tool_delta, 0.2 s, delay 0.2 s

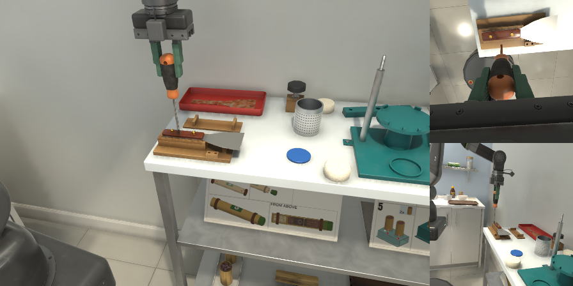R -110 267 656, 0 100 0, 97 0 -24, 31. Base. Camera 492, -3 58 82, 100 5 0

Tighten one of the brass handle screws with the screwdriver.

R500500493500499500491 B500500500
